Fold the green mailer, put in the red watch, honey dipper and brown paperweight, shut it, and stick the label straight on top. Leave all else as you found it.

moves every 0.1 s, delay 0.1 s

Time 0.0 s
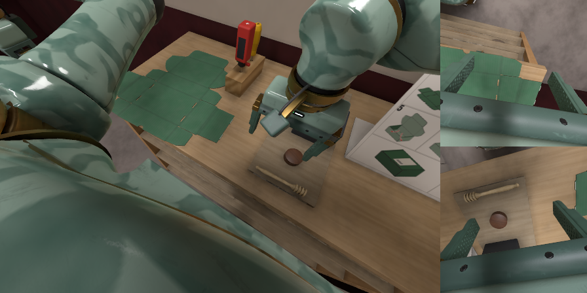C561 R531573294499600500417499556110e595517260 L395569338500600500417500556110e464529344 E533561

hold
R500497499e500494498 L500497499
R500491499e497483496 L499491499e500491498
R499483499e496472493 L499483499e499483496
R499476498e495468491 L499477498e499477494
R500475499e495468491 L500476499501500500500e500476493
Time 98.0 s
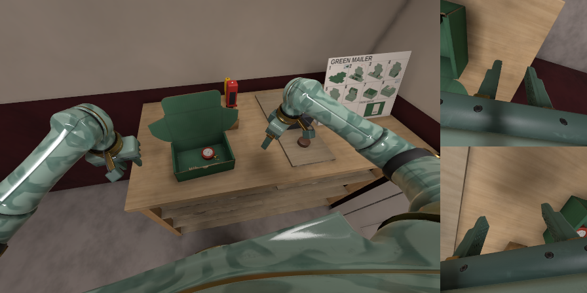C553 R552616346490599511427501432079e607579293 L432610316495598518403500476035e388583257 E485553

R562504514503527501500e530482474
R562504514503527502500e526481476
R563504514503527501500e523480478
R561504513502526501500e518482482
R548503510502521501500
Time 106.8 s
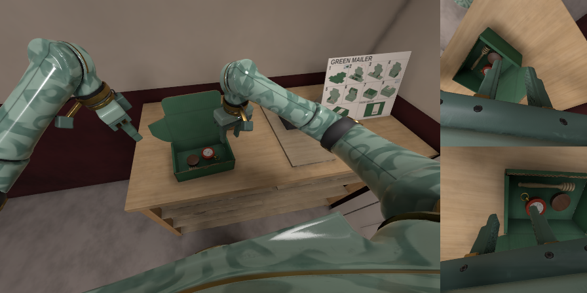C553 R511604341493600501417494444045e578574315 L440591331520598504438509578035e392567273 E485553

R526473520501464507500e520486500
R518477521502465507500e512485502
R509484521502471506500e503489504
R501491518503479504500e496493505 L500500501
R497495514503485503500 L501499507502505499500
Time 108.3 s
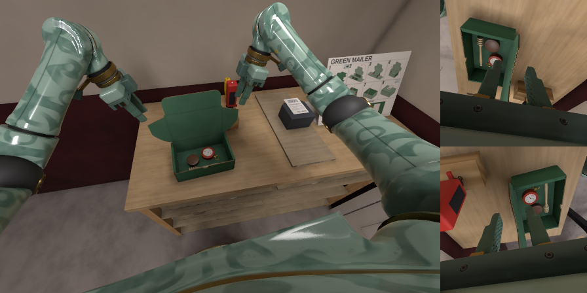C553 R518586368472596492524499403035e574564321 L442587348528596506478500598035e404566283 E485553

hold
hold
R500500499
R496511499 L502511501
R490531499 L507531503
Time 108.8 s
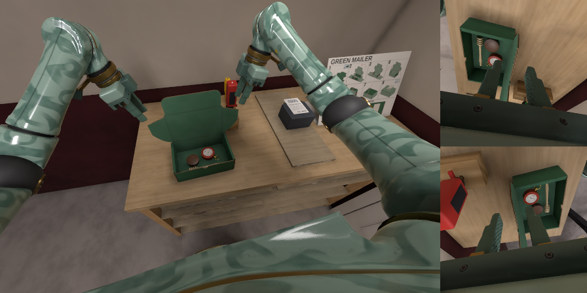C553 R518586369472596493524500403035e574564320 L442587348528596506478500597035e404565283 E485553

R487541498500500500495 L510542504500501500495
R490536498 L509536503
R494522498500500501467 L506522501501500500465
R498509498 L503509500
L501502499
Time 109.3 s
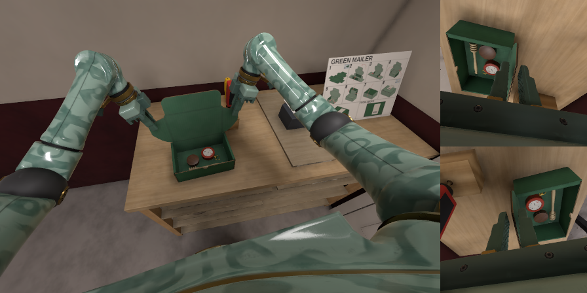C553 R514602368471596492524500403003e570574317 L446602349529596506478500598003e410575281 E485553

R499502500
R499502499500504500500e501505497 L501502499500496500500e501506497
R500502494500512500500e507509494 L502502495500489500500
R501502487500525500500e516512490 L505502489500476500500
R500502481500538500500e524512487 L509502483500462500500
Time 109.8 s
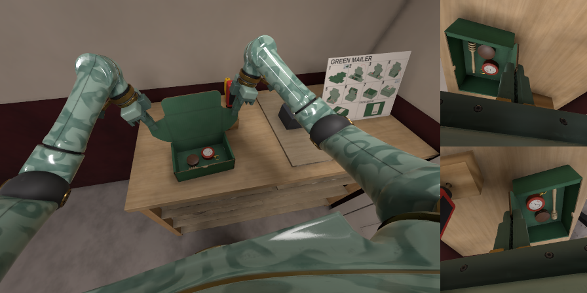C553 R514602367471595495517500401002e571575316 L446602349528596509471500596002e409577280 E485553

R498502476500547500500e525510487 L513502480500452500500
R496502473499551500500e520505491 L517502479500449500500
R493502474498551499500e510500497 L519502482499449500500
R490501476498551499500e500494503 L520502484499449500500
R488501479498551500500e492490509 L521501488499449500500
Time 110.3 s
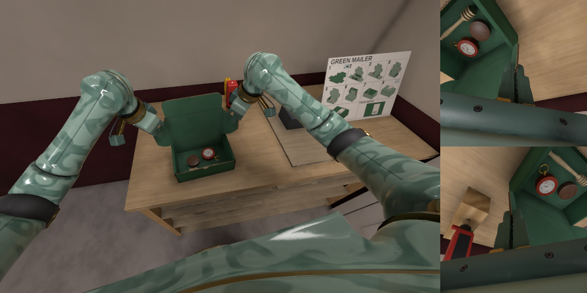C553 R513602357476595519441501420002e582580310 L452602340513595528411499546002e404582273 E485553

R486501482498551500500e484485514 L521501492499449500500
R488502487498539502510e484488512 L517502496500461499510
R492504492497520504505e493498503 L511504498500480496505
R489503495496505509521 L512504501501495491521
R480499496495500514500 L519500505503500486500
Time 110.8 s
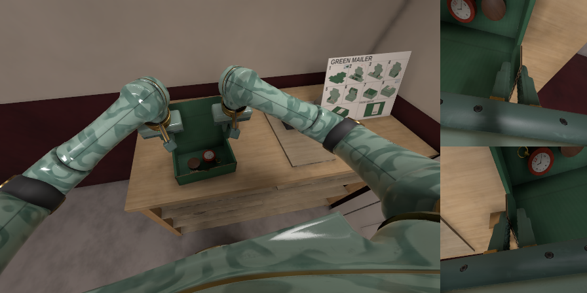C553 R507603349492595529402498480005e577576314 L461603336495595529403502475010e408577279 E485553

R477498497495499516509 L522498508504500484515
R480497499496499515500 L517498509504500485500
R491498499498498507506 L508499504503503493506
R503500497502494497500 L498500496501506504500
R514501497505489490514 L489500491499511511514
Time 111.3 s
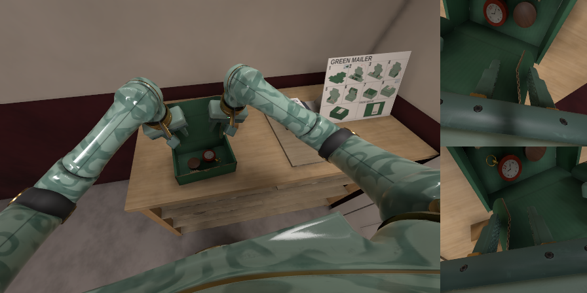C553 R499603349471593523405476480041e576581311 L468603339516593534406524476041e411583276 E485553

R520501501506484487500 L482500491498516514500e492493501
R523490505506483487507 L477490493498517514507
R525471509504484489500e511476511 L474470496498516512500
R529465515504479493500e516479506 L467464500500521508500
R533476524504470498500e520496495 L460475504502530503500
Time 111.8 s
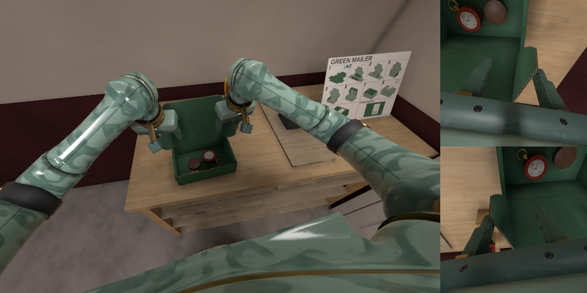C553 R508598350483595526411497455062e580574314 L459598335503595530400503501062e405576278 E485553

R532493530504461502500e517513486 L457492510504539499500
R527504535504456506500e507521485 L459505516506544497500
R519508529504464506500 L469509515506536497500
R510506515503482504500 L484506508504519499500
R502501503502495501500
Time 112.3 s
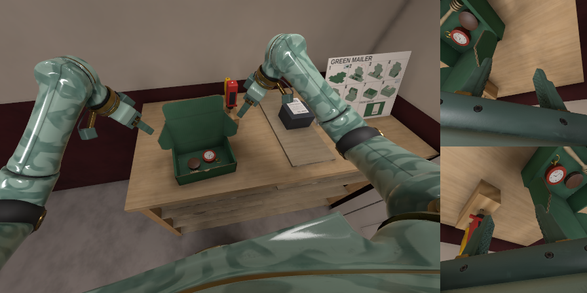C553 R523594364465592516455499411062e586578309 L440594341524592530420501560062e399582269 E485553

hold
hold
R500500500
hold
L501500500
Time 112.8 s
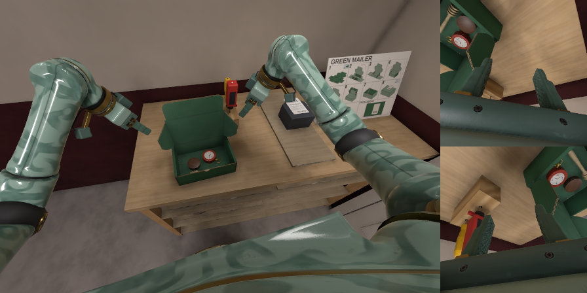C553 R524594365464592516459500409062e586579309 L439594342525592531423500563062e399582269 E485553

hold
L501499500
hold
hold
R493514511502482508500 L502515510505517494500e516518496
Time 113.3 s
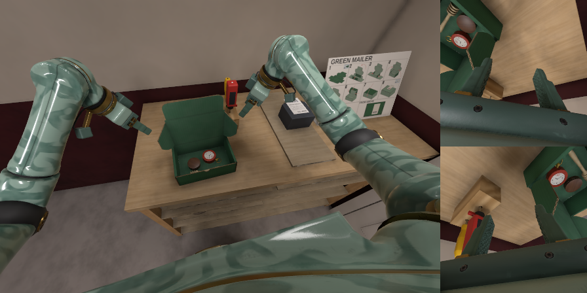C553 R524594365464592516459500409062e586579309 L439594342525592531423500563062e400582269 E485553

R486527518503465517494 L506528519511534487494e528528495
R479529506502460523500 L518531513514539481500e529527493
R475518487501464526495 L530519501514535477495e523519494
R473508477498470528500 L535508493512530475500e521513499
R473502478496475527497 L534503494509525475497
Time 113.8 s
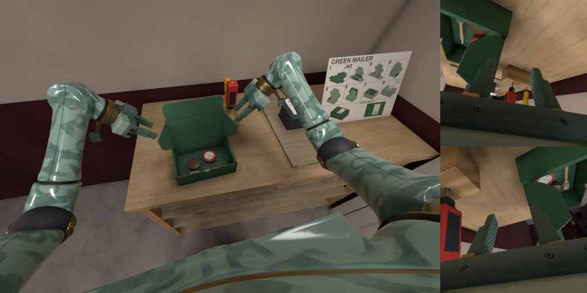C554 R516604366436577493508498400051e576587306 L446604346560576524461501592051e410592267 E485553

R474500487495480521500 L529501501505519479500
R476500492495486515496 L525500505503514484496
R478499493496493508500 L522499505502507491500
R479499492499500503493 L522500504501500496493
R480499493500504500500 L521500504500496500500
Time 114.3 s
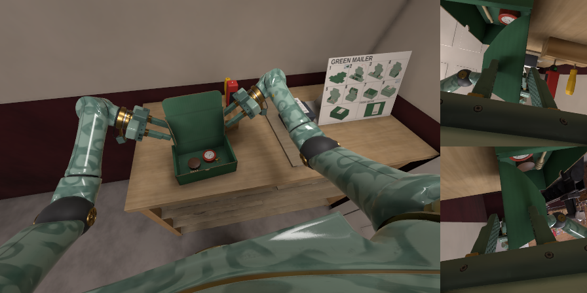C554 R503605360421550466540500408044e566587309 L460605347586550507492500600044e419591272 E485553

R481499495500505500492 L519500504500495500492
R489500498500504500500 L512500503500496500500
R496500499500503500471 L504500501500497500490
R501499501500503500500 L499500501500497501490
R502499502 L497499502500498500480
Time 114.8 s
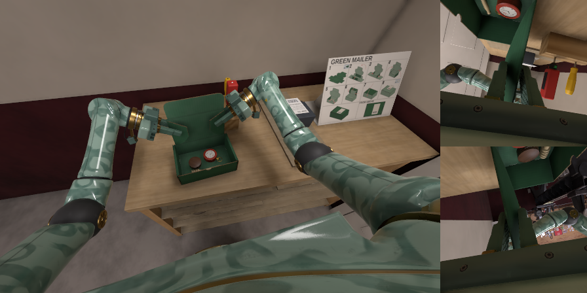C553 R496605358418550471534500406008e563590307 L467605348586550512486500599020e423594271 E485553

R501500502500502500500 L497499501500499500500
hold
R502500501
hold
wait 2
L503500501500500500540
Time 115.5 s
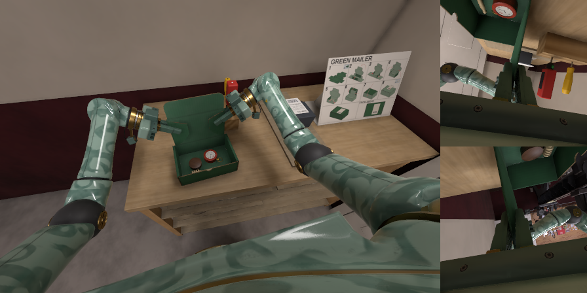C553 R496604359418549472532500405007e563591306 L467605349586550514484500599007e423594271 E485553

L503500502500500500540
L489499499500498500540
L470498494500496500540e486504491
R502500498502500500500 L453494491500495500540e477503487
R508500497505500501500 L448487489500495502540e470498487
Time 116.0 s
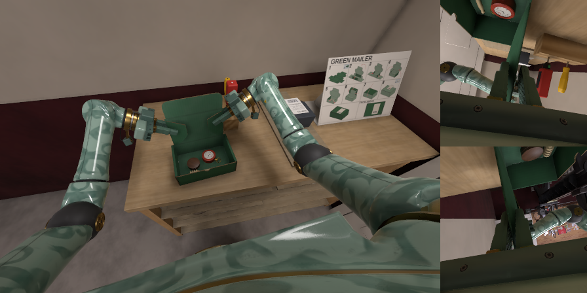C553 R496604359417550473531500405008e563591306 L460604348585550517480500598031e422594270 E485553

R504501491512499503500e503516483 L469477488498497510520
R505502486520499506500e503525473 L487467485496499519522
R505504481526499508500e503531462 L501462482493500526500
R505506479528500508500e500532456 L509462480492500530512
R505508480528500508500 L517467482491500532500
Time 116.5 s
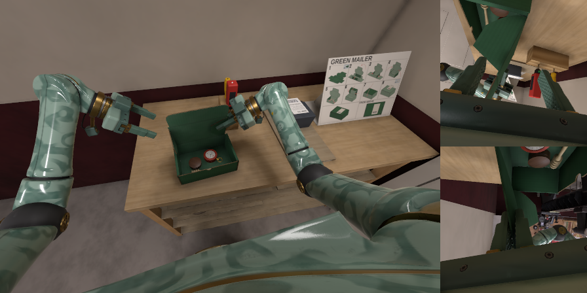C553 R498606353414549489530532410008e565600296 L450591341567573516477500597089e406588269 E485553

R504510483526499508500 L525473485491500531500
R503509488521499507500 L537482492492500530500
R502506492514500504500 L548491499493500528500
R502503495507500502500 L556500505494500524500e551458539
R501501498 L557506508495500520500e562469532
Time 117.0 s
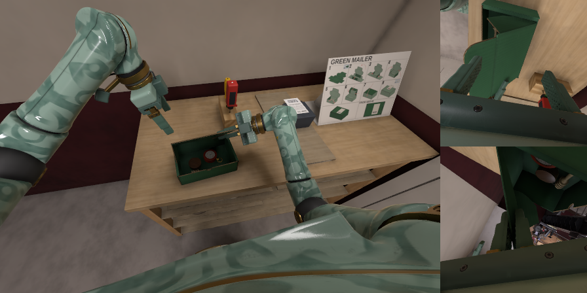C553 R500610346409542506525564428008e562611277 L468581336519598505477500597090e407561286 E485553

L550511508496500514500e559483521
L540514508498500509500
L523517504
L509519500500500501500
L502521493
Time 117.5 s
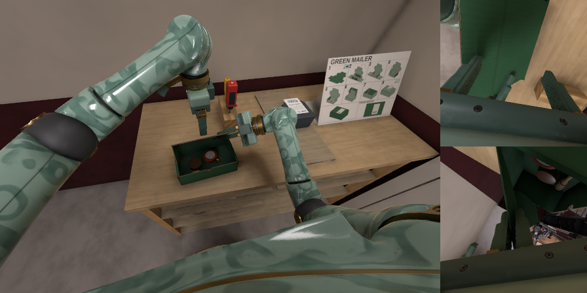C553 R500610346409542506525565428008e561612276 L487589339500600500477500597090e432553295 E485553

L503522487
L504524485
L503526487500501500496e497524493
L502525490e499524492
L501523492501500500487
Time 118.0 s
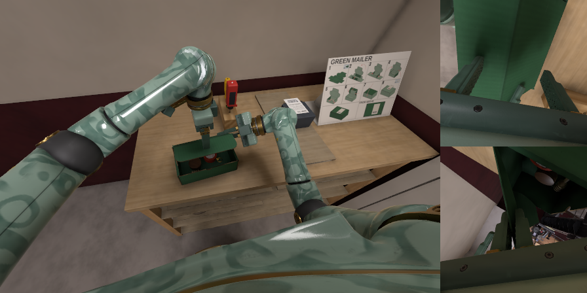C553 R500611346410542506526566430008e562612275 L489599334500600500477500597085e431561293 E485553

L500521495
L499519498500501500489
L499516501
L498512503500500500491
L498509503
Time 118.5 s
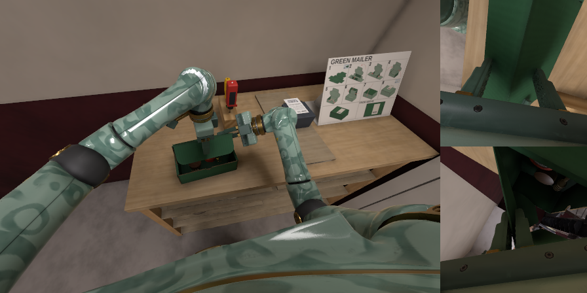C553 R500611346410543506526565429007e562612275 L489607333500600500477500597053e432569291 E485553

R500497499500500501540 L498509502
R501497500500500501540 L499508501500500500500
R505499502499499501527
R518499507499501502500e508499503
R533498511499503503500e516498502
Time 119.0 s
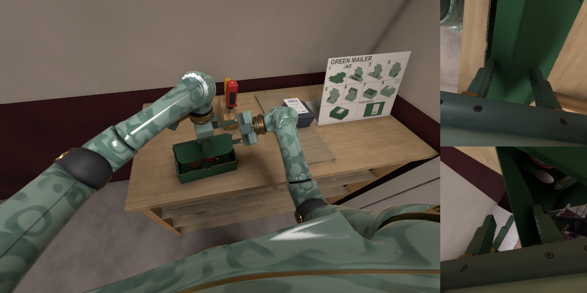C553 R501610347409541506525565429055e562611276 L489609334500600501477499597053e432570290 E485553

R543496511499503503500e524497501
R544492508499503503503e527495501 L499503499501500501495
R536490506e524495502 L500507497506500502500
R526488505 L501512494512501504494
R520488505 L501518491518501505500
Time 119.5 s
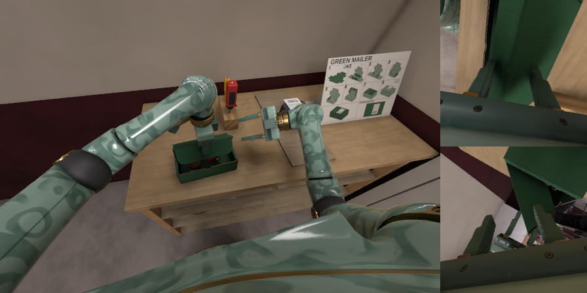C553 R521606351408537510519566427058e573610277 L489610333498600507477493597050e431571290 E485553

R518488506 L501521491521501506500e493529482
R518489506 L501522492520501505500
R518489505 L501519492517501504526
R512493503 L502514487507500502500
L504508482496500499519
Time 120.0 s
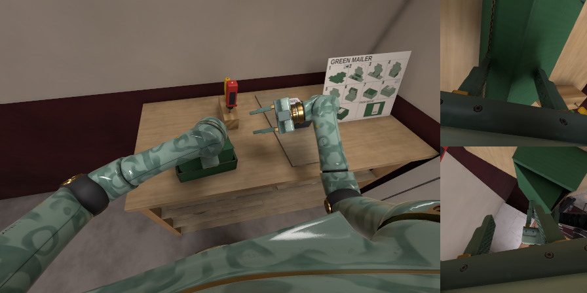C553 R531600354408537510519566427058e582606280 L490619329491591540479459589074e428583282 E485553

L505508482489500497500
L504511485488500497503
L503514488488500497500
L502515491490500497500
L501514495493500498500
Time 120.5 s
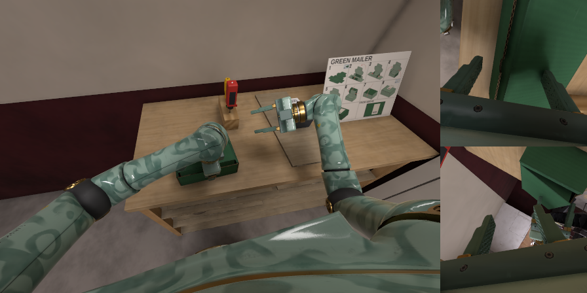C553 R531600354408537510519566427058e583605280 L492625321495597524478475594088e429586280 E485553

L500512497
L500508498
hold
L499504499499500500500
hold
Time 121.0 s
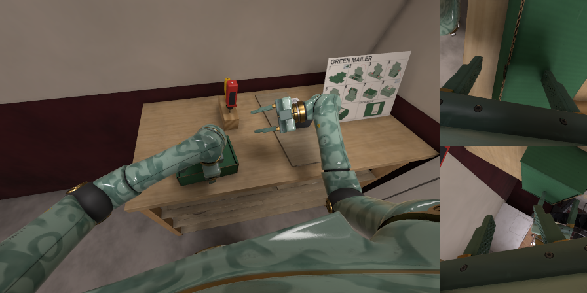C553 R531600354408537510519566427058e583605280 L492628321495597522478478595088e429587279 E485553

R501498501500501500500 L499502499
R508495507500507498500 L500495499
R519490515499515496500 L498486500
R534483524498526495500e505500494 L490475503498501498500
R547476530498535494500e505501494 L479470506498501496504
R555471531499539496500e505501494 L465475511497502495500e470491498
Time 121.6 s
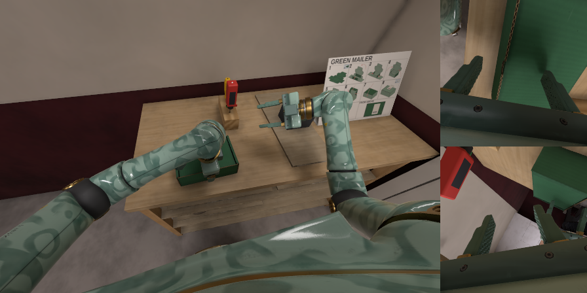C553 R539596359413542527506564423058e584605279 L491623321496598520478479595088e427585281 E485553

R559470528500540498500e504501495 L454483514496502493503e465496491
R563470524501540501500e501501496 L448487516495503492500e463497487
R564470519501539503500e498501499 L447488516495503492500e466496487
R566471514501539505500e495501501 L447488517495503492500
R569474509502539507500e493501503 L447488517496503492505
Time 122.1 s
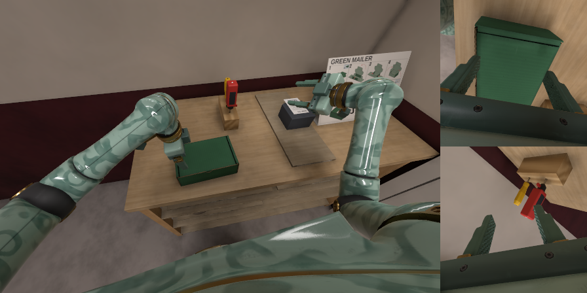C553 R570581372451544575456563435058e586605277 L468613329509599513481489597094e410581277 E485553

R570478504502539509500e492501505 L448488516496503492500
R571480499501539510500e491500509 L451488515496503493500
R571483493501539511500e490498511 L461490512497502494500
R572487487501539512500e489497513 L473494508498502496500
R570492481501539514500e488497515 L487497503
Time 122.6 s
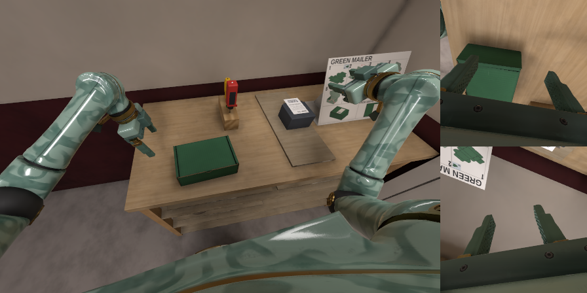C553 R606570373504538592417553482058e583605280 L443608338523597504485499599099e399577273 E485553

R566495477501537514500e490495517 L496498501500500500500
R552499479501530511500
R536500484500521508500 L500500500
R518500491500512504500
hold
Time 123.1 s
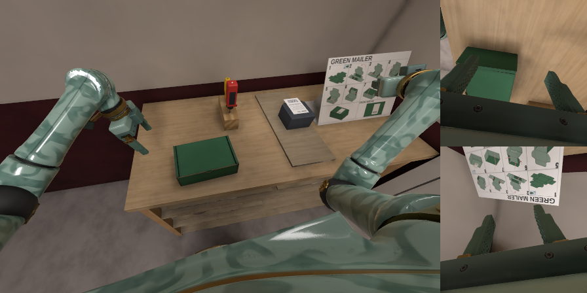C553 R634568362544542579411534531058e579603287 L440607339524597504486500599099e398576273 E485553

R500500499499501500500
hold
R500500500
hold
B499499503
B496496510
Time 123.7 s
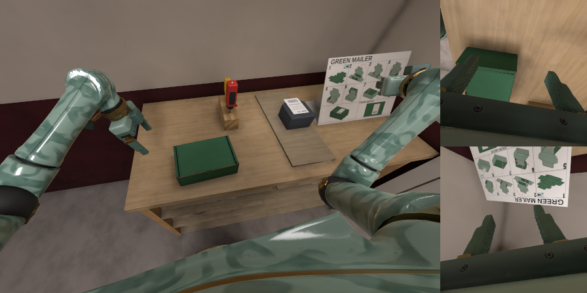C553 R636568362547543577412533535058e579602288 L440607339524597504486500599099e398576273 E485553

B493492518
B490489526
B488486534
B485483541
B483479548
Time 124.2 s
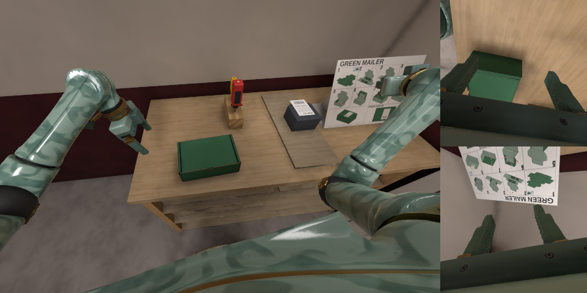C553 R636568362547543577412533535058e579602288 L440607339524597503486500599099e398576273 E485553

B480477555
B478474561
B476472566
B475469571
B474467576
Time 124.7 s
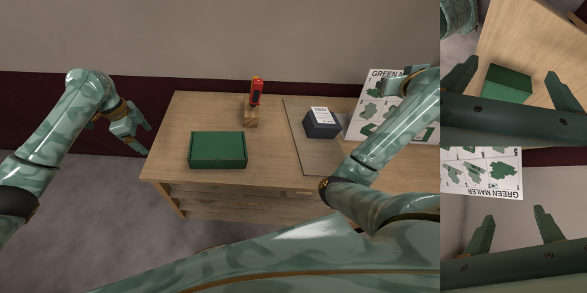C553 R636568362547543577412533535058e579602288 L440607339524597504486500599099e398576273 E485553

B473465579
B471464582
B470463585
B470463587
B470462588
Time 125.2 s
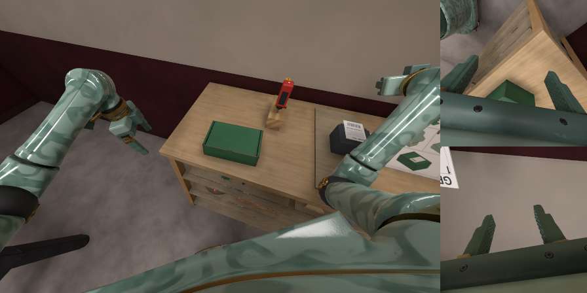C553 R636568362547543577412533535058e579602288 L440607339524597504486500599099e398576273 E485553

B470462588
B470461587
B470462586
B471463585
B472465582
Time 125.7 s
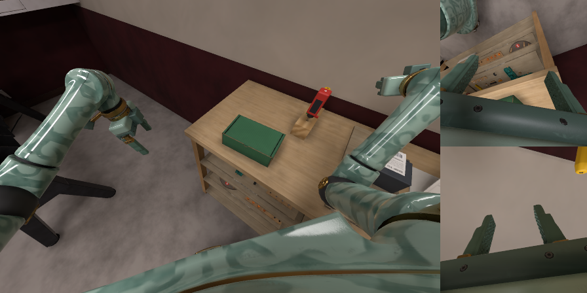C553 R636568362547543577412533535058e579602288 L440607339524597504486500599099e398576273 E485553

B473466578
B473468575
B475470571
B477472565
B479474559
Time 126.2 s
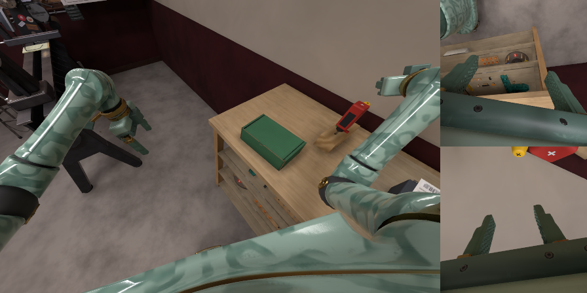C553 R636568362547543577412533535058e579602288 L440607339524597504486500599099e398576273 E485553

B481477553
B483480547
B485483540
B488487532
B491490525
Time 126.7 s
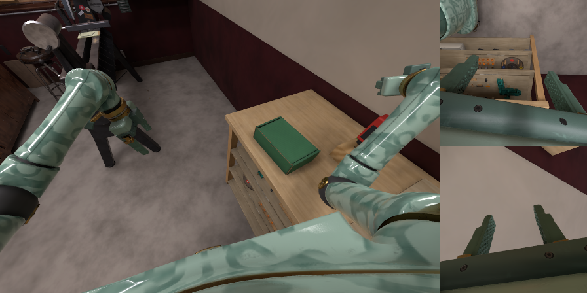C553 R636568362547543577412533535058e579602288 L440607339524597504486500599099e398576273 E485553

B494493517
B497496509
hold
hold
hold
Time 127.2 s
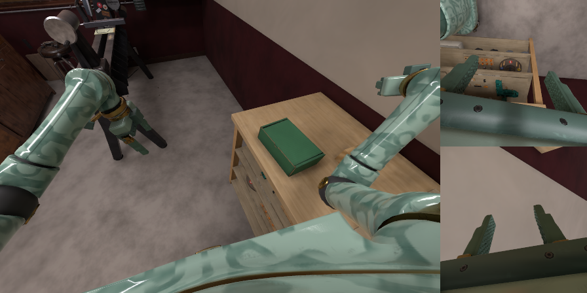C553 R636568362547543577412533535058e579602288 L440607339524597504486500599099e398576273 E485553

hold
hold
R510501493500507503500
R522503484500515507500
R538506472500525512500
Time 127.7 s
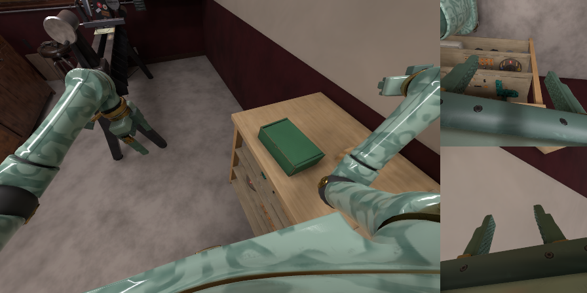C553 R638568360550544574414531540058e579602289 L440607339524597504486500599099e398576273 E485553

R549510461500534515500
R551513453500539518500
R548515449500540519500
R542517446500541519500
R537519444499541519500e512477519
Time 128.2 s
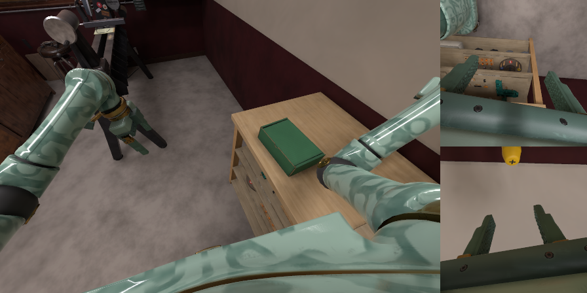C553 R661575338569562537447508585058e578595298 L440607339524597504486500599099e398576273 E485553

R531521443498541520500e516476516
R526523442498541520500e519474514
R520525442497541519500e521474512
R515526442496541519500e524475508
R510528443495541519500e528475504
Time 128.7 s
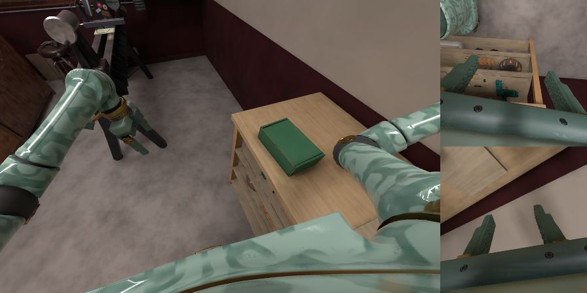C553 R674587309551585489515504599058e586583306 L440607339524597504486500599099e398576273 E485553

R505530444494540519500e531475499
R501530445493540519500e534476493
R497529446491540519500
R494528448489539518500
R492525452488537517500
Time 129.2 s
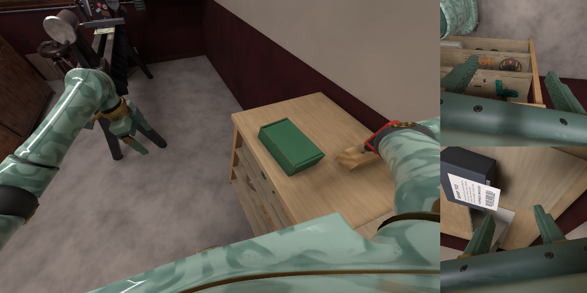C553 R675603281499591458571530564058e602570304 L440607339524597504486500599099e398576273 E485553

R493517464489529513500
R496509477491519508500
R498503489495509504500
hold
hold
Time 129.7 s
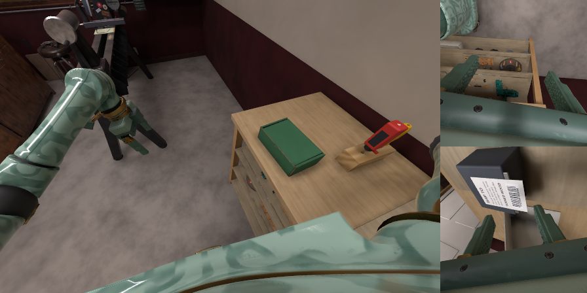C553 R672609268467581452581550529058e618561293 L440607339524597504486500599099e398576273 E485553

hold
R497507497
R494515493
R491522490
R489525489
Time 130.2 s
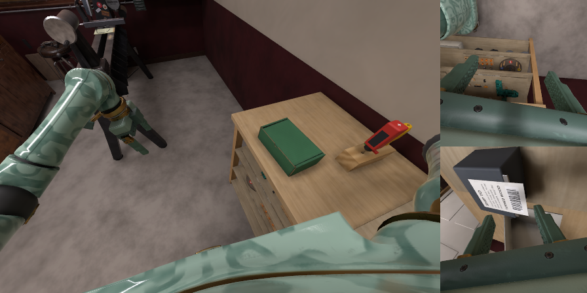C553 R671613266467581452581550529058e617563293 L440607339524597504486500599099e398576273 E485553

R489523488
R491518489
R494512492
R496506495500500499488
R497496497
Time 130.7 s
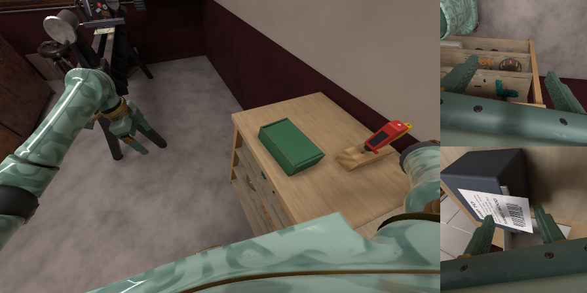C553 R666623261467581452581550529058e612572293 L440607339524597504486500599099e398576273 E485553

R497487498500500500464
R497485498
R496489498500500501479
R501494500
R504499501
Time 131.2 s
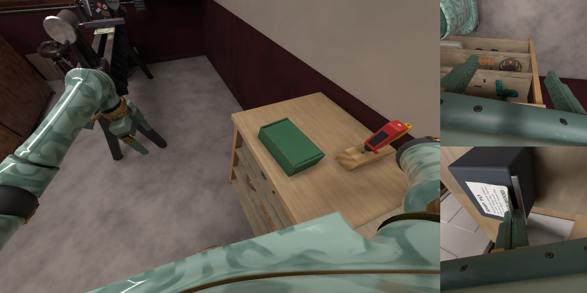C553 R665618261468582452582550530000e611572295 L440607339524597504486500599099e398576273 E485553

R503501501
hold
hold
R500495500
R500489500
